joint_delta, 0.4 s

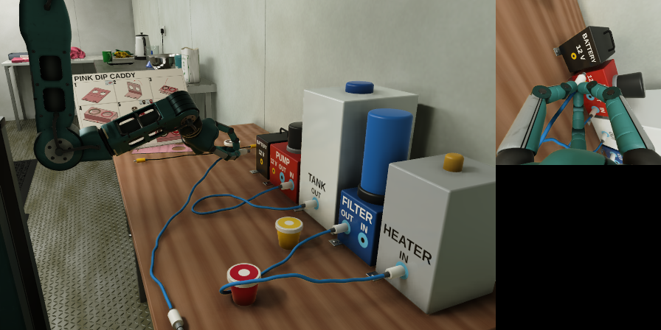R joints -1 -12 121 41 -83 33, 463 110 114, 83 22 -51, 46 -78 43, 5, tips 0 -11 152, 7 4 151, -11 6 153. Torso joints 716. Base. Camera 121 -869 450, 34 87 -35, 93 -37 0

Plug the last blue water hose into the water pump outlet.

R565525395481602491495t500505498i496498498m508495496 B500500500
